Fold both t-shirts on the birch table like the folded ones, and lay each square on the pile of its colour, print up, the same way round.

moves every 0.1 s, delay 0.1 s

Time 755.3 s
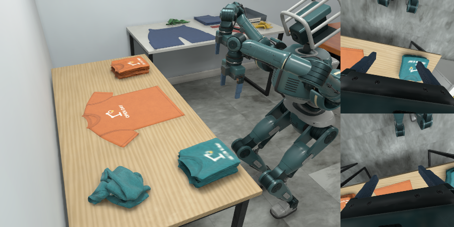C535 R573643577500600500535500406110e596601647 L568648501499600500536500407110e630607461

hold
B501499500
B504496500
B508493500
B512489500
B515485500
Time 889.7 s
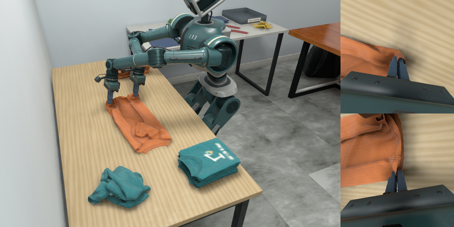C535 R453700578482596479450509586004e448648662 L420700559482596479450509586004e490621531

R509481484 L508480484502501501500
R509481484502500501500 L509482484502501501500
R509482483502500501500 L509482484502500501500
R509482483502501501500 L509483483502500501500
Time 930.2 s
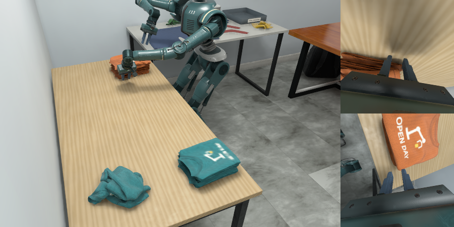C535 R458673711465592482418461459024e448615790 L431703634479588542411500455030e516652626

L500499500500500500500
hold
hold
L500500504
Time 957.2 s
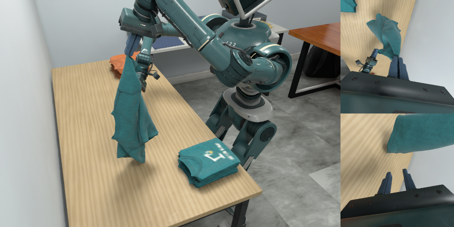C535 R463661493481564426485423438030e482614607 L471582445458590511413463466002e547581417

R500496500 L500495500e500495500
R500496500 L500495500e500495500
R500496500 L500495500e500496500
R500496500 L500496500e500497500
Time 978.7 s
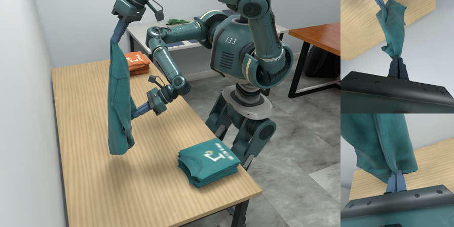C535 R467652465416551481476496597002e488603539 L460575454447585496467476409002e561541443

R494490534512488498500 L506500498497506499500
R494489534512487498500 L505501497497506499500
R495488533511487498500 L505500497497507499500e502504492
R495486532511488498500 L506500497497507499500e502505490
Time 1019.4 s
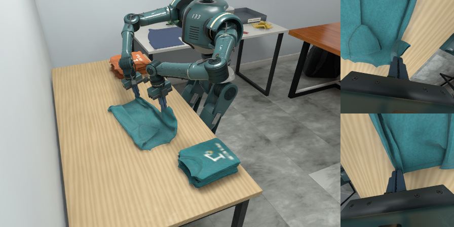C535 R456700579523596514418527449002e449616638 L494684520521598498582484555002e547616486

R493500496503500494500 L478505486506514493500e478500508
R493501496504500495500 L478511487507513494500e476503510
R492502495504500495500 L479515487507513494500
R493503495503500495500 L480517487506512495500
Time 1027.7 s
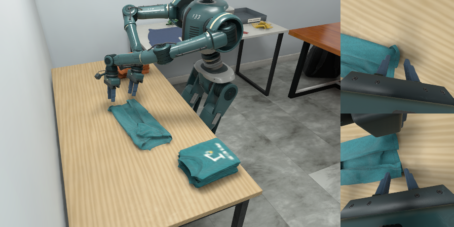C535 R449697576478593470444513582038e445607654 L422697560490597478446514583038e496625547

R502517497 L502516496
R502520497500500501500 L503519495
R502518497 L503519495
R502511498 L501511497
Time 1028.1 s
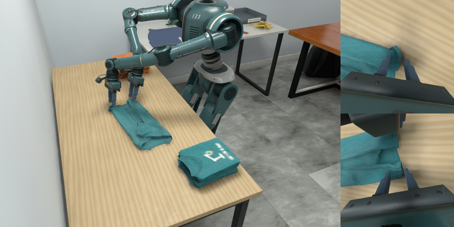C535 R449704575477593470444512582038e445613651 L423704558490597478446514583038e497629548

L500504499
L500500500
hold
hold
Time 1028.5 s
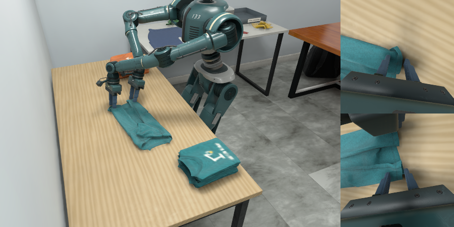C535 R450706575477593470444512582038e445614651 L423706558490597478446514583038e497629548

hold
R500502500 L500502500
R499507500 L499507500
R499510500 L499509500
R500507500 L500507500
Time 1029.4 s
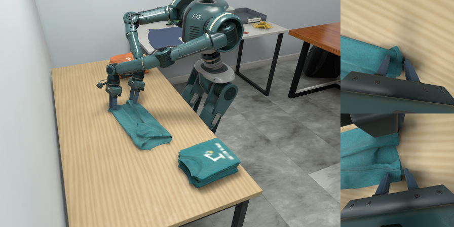C535 R449708575476593470444512582038e446616650 L423709558490597477446514583038e497631552

hold
hold
R500502499499499499500 L500503500
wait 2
R500503499499500500490 L500503500499500500490
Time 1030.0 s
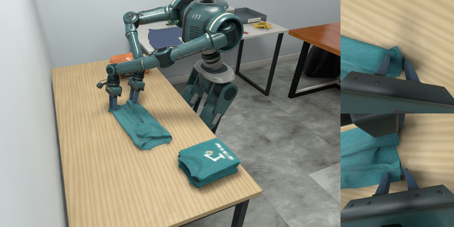C535 R449708575477593470443512582038e446616650 L423709558490597478446513583038e497631552

R501503498499500500490 L500503499499500500490
R502502497500500499490 L501503497500500500490
R504502494500500499490 L503503494500499499490
R504502493499499499490 L504503493500499499490
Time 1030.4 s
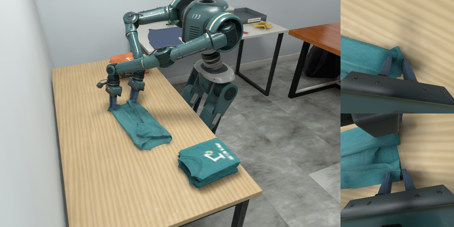C535 R450709574476593471444512582024e446616650 L423709557490597477446514583023e497631550

R504502494499499499491 L503503495500500500490
R502502495499500500491 L503504495500500500491
R502502496500500500495 L503504496500500500495
R502503496500500500495 L503504495500500500495
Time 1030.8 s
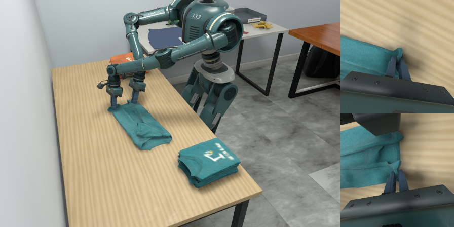C535 R451709572477592470443513581009e446617648 L424709556490597477446514583009e498631548

R501503497 L502504497
hold
hold
R500503500500500499490 L501504498500500499490
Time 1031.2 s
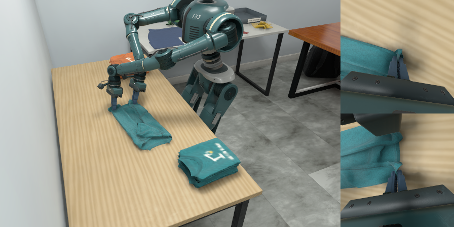C535 R451709571477592469443513581004e446617648 L425709555489597477446514583004e498631545

hold
hold
hold
R505495493502501501500 L506495492502499501500
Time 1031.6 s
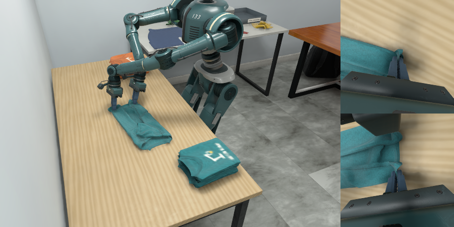C535 R452709571477592469443513581004e446617648 L425709555490597477446514583003e498631546

R510486487504502502500 L512487485504500502500
R512481483505503503500 L513481481506500502500
R512480483504502503500 L513479483506500502500
R511480484504502503500 L512480484505501503500
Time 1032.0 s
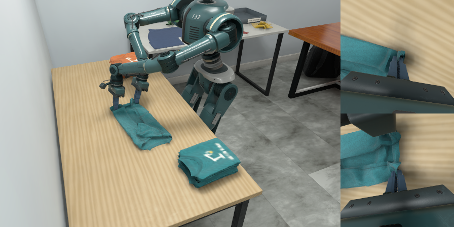C535 R456703565473593475445507583004e448615641 L429702549487598483445507583003e501628531

R511480484504502504500 L512481484504501503500
R512481483504502504500e510486473 L512481483504501503500
R513481484504502504500e511488474 L513481483504501503500
R512481484504503504500e512491476 L512481484505501503500
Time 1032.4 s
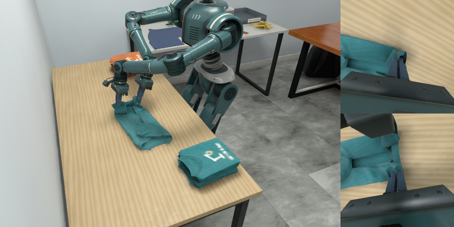C535 R462693558467593482448498585004e452609628 L435693541481598490447498585003e511622512

R511482485503502504500 L510482486505501503500
R507490491502501502500 L507490491
hold
hold
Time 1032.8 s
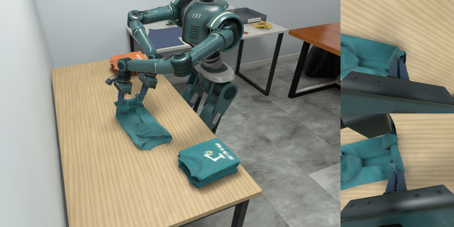C535 R465688553463592486450493586004e456607622 L438688536478597494448493585003e516620505

R500500500
hold
hold
hold
R500500499
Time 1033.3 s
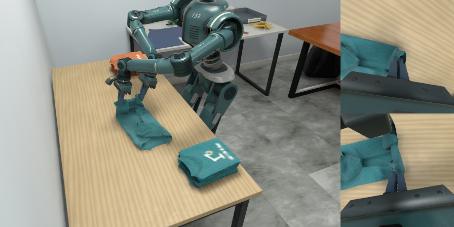C535 R465688553463592486450493586004e455607622 L438688536478597494448493585003e516620506

hold
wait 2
B500501500
B500505500
B499510500
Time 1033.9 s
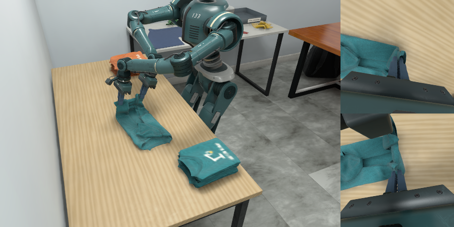C535 R465688553463592486450494586004e456607622 L438688536478597494448493585003e516620506

B499515500
B499519500
B499523500
B498527500
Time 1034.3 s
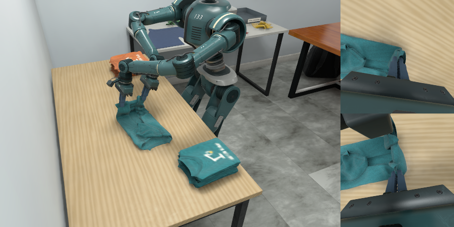C535 R468688548463592486450494586004e459607617 L441688531478597494448493585003e519620500

B498530499
B498533499
B498535500
B498536500
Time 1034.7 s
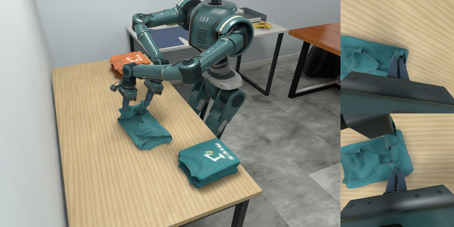C535 R474688536463592486450494586004e465607605 L447688520478597494448493585003e525620489

B498536500
B498536500
B498535500
B498533499
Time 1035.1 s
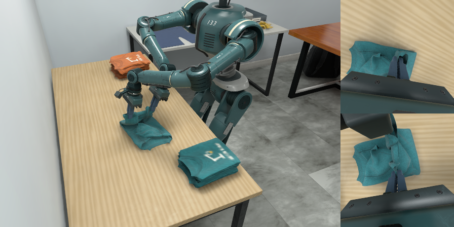C535 R482688520463592486450493586004e474607588 L456688504478597494448493585003e534620471

B498531499
B498528500
B499524500
B499520500
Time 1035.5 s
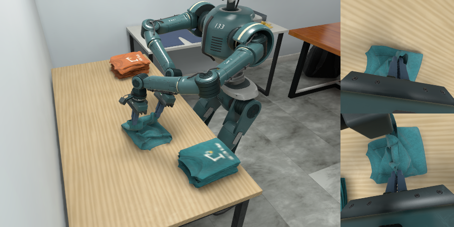C535 R489688508463592486450493586004e480607577 L462688492478597494448493585003e540620460

B499516500
B499512500
B500507500
hold
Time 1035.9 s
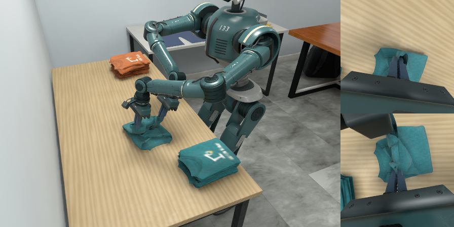C535 R491688503463592486450493586004e483607572 L465688487478597494448493585003e542620456

hold
hold
hold
hold
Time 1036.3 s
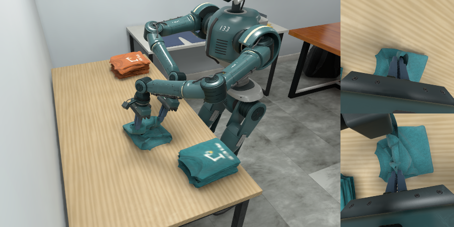C535 R491688503463592486450494586004e483607572 L465688486478597494448493585003e542620455

hold
R504505497504502503500 L504505497504501503500
R508511494508504505500 L508511494508503506500
R510513493509504506500 L509514492510503507500
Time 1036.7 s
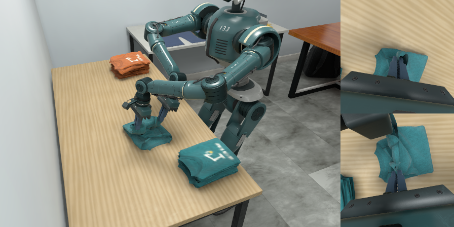C535 R493690502461592490452489587004e486609566 L466689485475597498449489585003e547622451

R508513494509504506500 L507514494510503507500
R506514495508504505500e521518479 L505514496509503506500
R506515495507504505500e520525484 L505515495508502505500
R505516495507503505500e520527488 L505517495507502504500
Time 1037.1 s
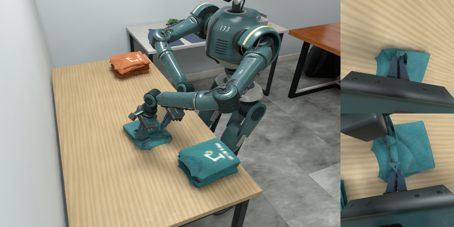C535 R496696499453588505459474587004e496616557 L469696483466593513455472585003e556627446

R504516497506503504500e520526488 L504516496506502504500
R503509498504502502500e512515494 L502509498504501503500
L501503499
R500500500
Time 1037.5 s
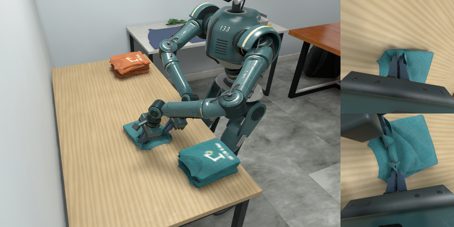C535 R497701498450585513463465586004e501623554 L471701481462590520458464584003e559630445

hold
hold
hold
R500500501
hold
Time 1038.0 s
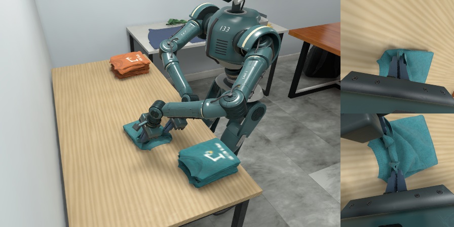C535 R497701498450585513463465586004e501624554 L471701481462590520458464583003e559630445

hold
hold
R500501500500500500514 L500501499500500500515
R500501499e501506501
R501501499e502509501 L501502499
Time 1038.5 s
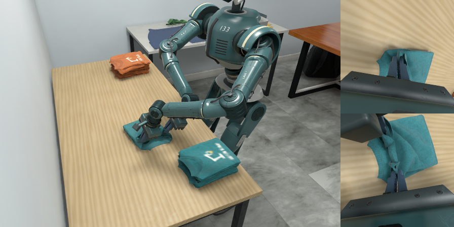C535 R497701498450585513463465586014e501625555 L471701481462590520458464583013e559630445

R501502499e502507501
Re502504499 L501502499
R500501499 L501501499
hold
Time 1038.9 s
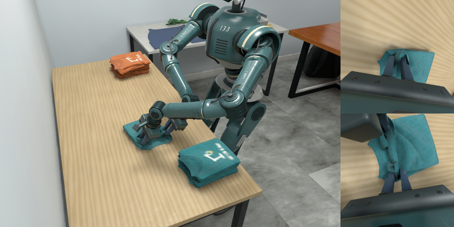C535 R497702497450585513463465586018e502626555 L471702481462590520458464583018e559630445

L500500500
hold
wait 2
R506496491496499498500 L505496491497499497500
R511491483493497496500 L510491483494498495500
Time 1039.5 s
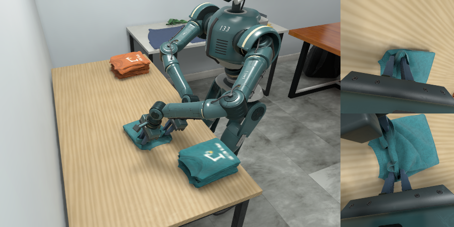C535 R498702497450586512463466587018e502626555 L471702480463591520458465584018e560629445

R510486484492496496500 L510486484492498495500
R507483490492497496500 L507483489492498495500
R501482497493497496500 L502481497492498495500
R497482503494497496500 L497482504493498496500
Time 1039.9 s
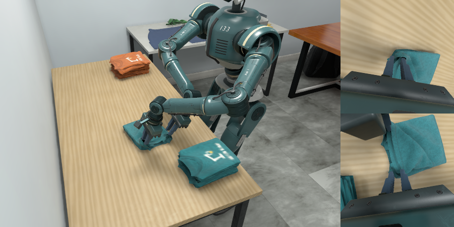C535 R502696491455589501458478588018e499623556 L475696474469594509453476585018e560625443

R493484510494497496500 L493484511494499497500
R490488516495498497500 L490487515495499497500
R488492519496498498500 L488491519495499497500
R487494521496498498500 L487493521495499497500
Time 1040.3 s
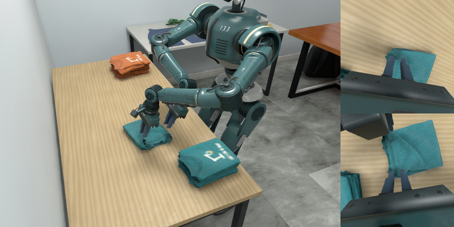C535 R498689496460591490452489587018e487618567 L472689479474597499450488586018e550621448

R486493522496498498500 L487494522495498498500
R486493521496498498500 L486493522495498498500
R486494522496498498500 L486493522495499498500
R487494520496498498500 L488494520496499498500
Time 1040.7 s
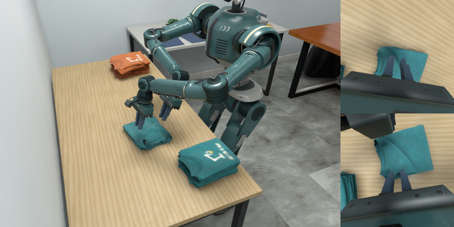C535 R493686504463591483450495586018e481616577 L466686488477597492448495585018e543620455

R492496512 L493496512
R498499504499499499500 L498498504499500500500
hold
hold
